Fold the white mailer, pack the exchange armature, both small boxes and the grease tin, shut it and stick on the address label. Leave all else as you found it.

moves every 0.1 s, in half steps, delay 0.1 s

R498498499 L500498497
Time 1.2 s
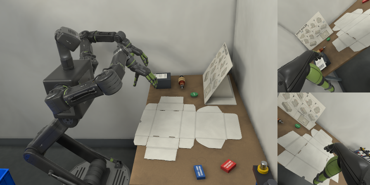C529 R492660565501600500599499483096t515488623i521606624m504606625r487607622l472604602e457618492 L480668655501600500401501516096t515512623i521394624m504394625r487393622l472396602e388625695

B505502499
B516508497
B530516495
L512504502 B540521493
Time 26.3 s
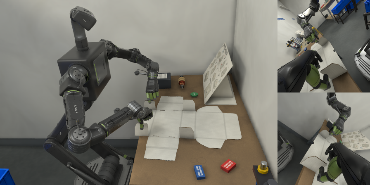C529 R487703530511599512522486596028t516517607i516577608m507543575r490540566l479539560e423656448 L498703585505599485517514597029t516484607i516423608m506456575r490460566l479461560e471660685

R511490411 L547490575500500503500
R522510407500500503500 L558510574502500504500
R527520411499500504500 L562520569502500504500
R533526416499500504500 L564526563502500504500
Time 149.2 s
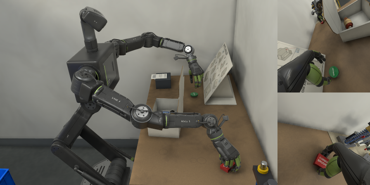C529 R579717460500600500564500423039t515516625i524570625m506571625r490540566l479539560e487656479 L570697621500600500470500595057t515489625i523417626m506417625r490460566l479461560e499633675

Rt500503500i500499500m500499500
Rt501507499i500498499m500498499r500500499l500500499
Rt501512498i499495499m500496498r500500497l500500498
Rt501515497i499494499m500494498l501500497
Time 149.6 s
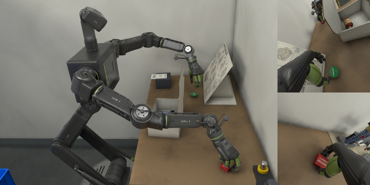C529 R579717460500600500564500423038t515517625i524569625m506569626r490540566l479539560e487656479 L570697621500600500470500595057t515489625i523417626m506417625r490460566l479461560e499633675

Rm500495498r500500497
Ri500494499m500494498r500500497l501500497
Rr500500497
Rr500500497l500500498
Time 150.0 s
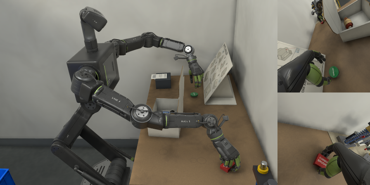C529 R579717460500600500564500423035t515518624i524568625m506569625r490540562l479539556e487656479 L570697621500600500470500595057t515489625i523417626m506417625r490460566l479461560e499633675

Rr500500497l500500498
R497494497
R497474497r500501498l500501498e500486487
R496446499
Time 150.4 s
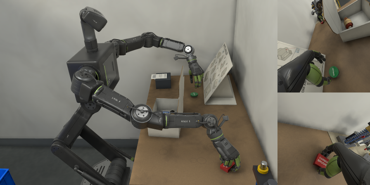C529 R579717460500600500563500423035t515518624i524568625m506569625r490540559l479539553e487656478 L570697621500600500470500595057t515489625i523417626m506417625r490460566l479461560e499633675

R489426501500496500500
R478420505500490500500r499501499l500501499
R464422509500482500500
R450428513503476500500
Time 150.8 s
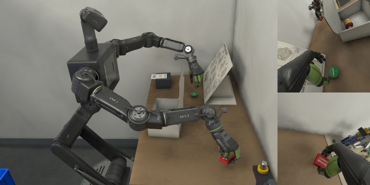C529 R577704460500600499566500425035t515518624i524568625m506569625r490541558l479540552e483652470 L570697621500600500470500595057t515489625i523417626m506417625r490460566l479461560e499633675

R436444515502470501500r500501499l500501499
R426462517502464501500
R421476521502460501500e427496438
R418486524502460501500e426494445
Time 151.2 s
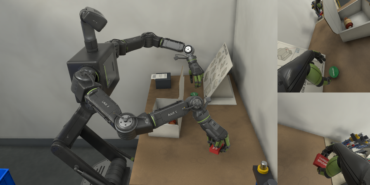C529 R565692463500600500581499441035t515518624i524568625m506569625r490542556l478542551e470652455 L570697621500600500470500595057t515489625i523417626m506417625r490460566l479461560e499633675

R417492522502460501500e424494451
R418496521502460501500e426492458
R418498521502460501500e428486462
R420496522502462501500e430478466
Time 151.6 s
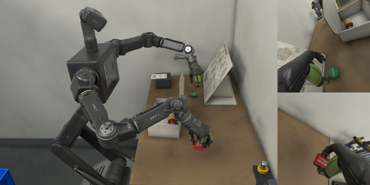C529 R547690468500600499594499467035t515518624i524568625m506569625r490542556l478542551e454650443 L570697621500600501470500595057t515489625i523417626m506417625r490460566l479461560e499633675

R418496524502462501500
R418494524502460501500
R422494526502460501500
R425494529503462500500
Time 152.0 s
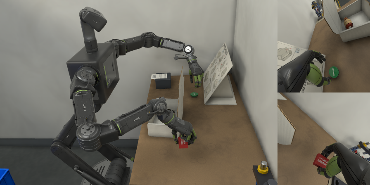C529 R530689472500600499600500496035t515518624i524568625m506569625r490542556l478542551e438645436 L570697621500600501470500595057t515489625i523417626m506417625r490460566l479461560e499633675

R426496533503462500500
R429496540502462501500
R437496549502462504500
R446496554503462505500
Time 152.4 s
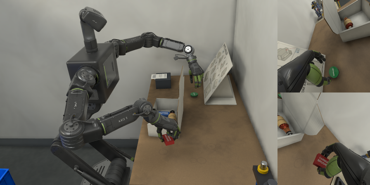C529 R514688479500600500597500524035t515518624i524568625m506569625r490542556l478542551e425638433 L570697621500600501470500595057t515489625i523417626m506417625r490460566l479461560e499633675

R456496557505462507500
R465496559504462508500
R476496558503462505500
R487498554503462503500
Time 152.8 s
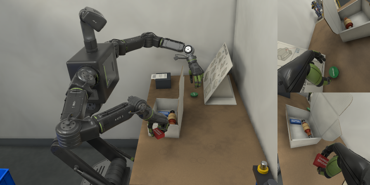C529 R504688492496600501586503551035t515518624i524568625m506569625r490542556l478542551e424638433 L570697621500600501470500595057t515489625i523417626m506417625r490460566l479461560e499633675

R495500547501464498500
R501500542500464497500
R504500539501462498500
R505502538501462498500
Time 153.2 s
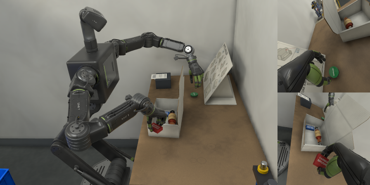C529 R503688503496600500568503573035t515518624i524568625m506569625r490542556l478542551e432643435 L570697621500600501470500595057t515489625i523417626m506417625r490460566l479461560e499633675

R505502538501462496500
R504500539501462496500
R504500539501464496500e546514517
R504502545501466496500
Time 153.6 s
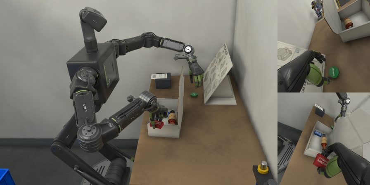C529 R504689511497600500544501590035t515518624i524568625m506569625r490542556l478542551e441648438 L570697621500600501470500595057t515489625i523417626m506417625r490460566l479461560e499633675

R506506556503472497500
R505510569501480498500
R506522575498488499500
R506536575
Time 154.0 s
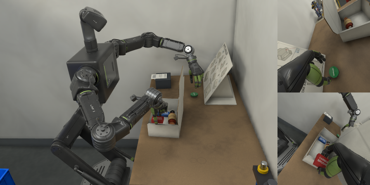C529 R506690523500600500524500597035t515518624i524568625m506569625r490542556l478542551e453652444 L570697621500600501470500595057t515489625i523417626m506417625r490460566l479461560e499633675

R506554562501498498500
R503568544
R499576523
R498576509
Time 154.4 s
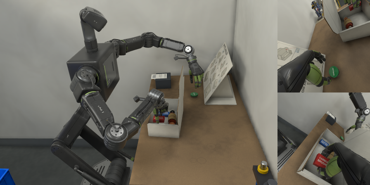C529 R507700536500600500521500598035t515518624i524568625m506569625r490542556l478542551e461661452 L570697622500600500470500595057t515489625i523417626m506417625r490460566l479461560e499633675

R497562503
R497544500
R498522499
R498506499
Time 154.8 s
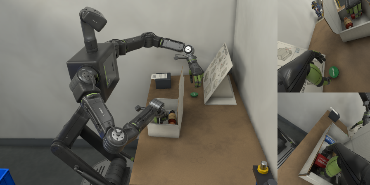C529 R507716539500600500521500598035t515518624i524568625m506569625r490542556l478542551e458667455 L570697621500600500470500595057t515489625i523417626m506417625r490460566l479461560e499633675

hold
hold
Rt500507499i499497499m500497499 Lt500507500i500494500m500494500
Rt500499500i500499500m500499500
Rt500498500i500502500m500502500
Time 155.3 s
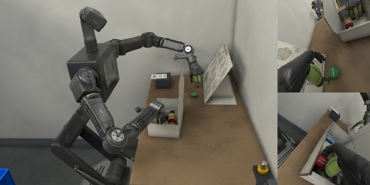C529 R507717539500600500521500598036t515518624i524569625m507569625r490542556l478542551e458667455 L570697621500600500470500595064t515492625i524414626m506414625r490460566l479461560e499633675

Rt500496500i500504500m500504500 Lt500502500
Rt500494500i500511500m500510500r500499502l500499501 Lm500499500
Ri500512500m500509500l501497503
Ri500510500m500507500r500499506l501498505
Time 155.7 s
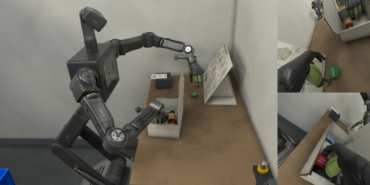C529 R507717539500600500521500598048t515513624i524575625m507575625r490541557l478541551e458667455 L570697621500600500470500595070t515496625i524411626m506411625r490460566l479461560e499633675

Rt500502500i499506500m500504500r500499504
Rt500504500i499502500l500500502
Rt501506500i500498500m500499500r500500504l500500504
Rt501510499i500495500m500496500r500500502l500500502
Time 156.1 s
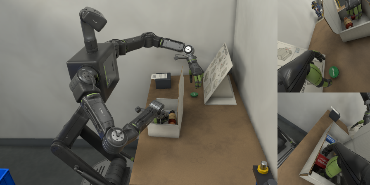C529 R507717538500600500521500598054t515513624i523583625m507580625r490540562l478539556e458667455 L570697621500600500470500595070t515496625i523411626m506411625r490460566l479461560e499633675

Rt501513498i500493499m500493499r500501498l501501499
R498486499i500493499r500500497
R498464499t499494501i500500501m500503501r500500502l500500502
R498440496t499490501i500503501r500500504l500500502
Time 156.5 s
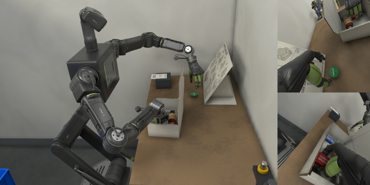C529 R507715538500600500521500598038t516523623i524576625m507575624r490541562l479540556e458667455 L570697621500600500470500595070t515496625i523411626m506411625r490460566l479461560e499633675

R497424495t499490501m500504501r500500504l500500502e514464486
R494416485500502500500t500497500m500501500l500500501 L497508497
R494416472500504500500 L497528497
R490424456500506500500 L498540499
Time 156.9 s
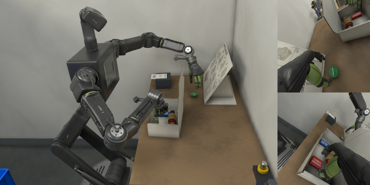C529 R507699536501600500522500597051t515513624i523579626m507579626r490540566l478540559e460660452 L570699621500600501470500595070t515496625i523411626m506411625r490460566l479461560e499633675

R487436437499508502500t500501500 L498542499
R483448424499512502500 L498538499
R481458412500516500500 L497532497
R481466407502516501500 L498528499498500499500
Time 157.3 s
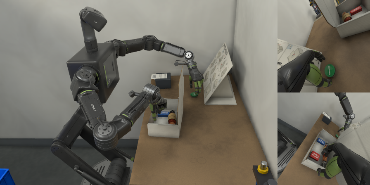C529 R504686522500600500530500595050t515514624i523579626m507579625r490540566l478539559e453651443 L570708621500600500470500595070t515496625i523411626m506411625r490460566l479461560e500637673

R481468404502516501500 L497528500
R481468404500518500500 L497528500500500500500
R481468404499518502500 L498522499
R482468405499518502500 L498518499
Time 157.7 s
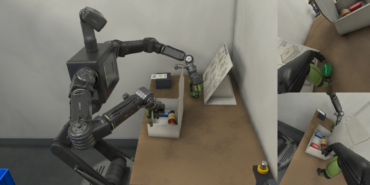C529 R500679501500600500542500591050t515515624i523579626m507579625r490540566l478539559e434641435 L570715621500600500470500595070t515496625i523411626m506411625r490460566l479461560e500641672

R482468405500516500500 L499514502
R484474428500512500500 L499508502
R492486465
R498498493
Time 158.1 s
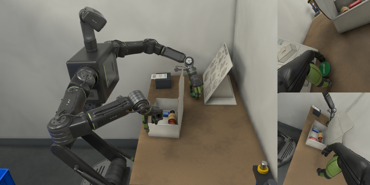C529 R497673483500600501551499586050t515515624i523579626m507579625r490540566l478539559e419631432 L570717621500600500470500595070t515496625i523411626m506411625r490460566l479461560e501643671

L500500500
hold
hold
Lt500496500i500504500m500505500
hold
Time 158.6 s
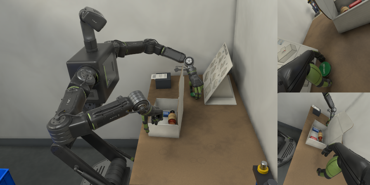C529 R497673483500600500551500586050t515515624i523579626m507579625r490540566l478539559e418631432 L570717621500600500470500595070t515496625i523411626m507411625r490460566l479461560e501643670

Lt500496500i500504500
Lt500496500i500504500m500505500
Lt500496500i500504500m500505500
Lt500496500i500504500m500505500
Lt500496500i500504500m500505500
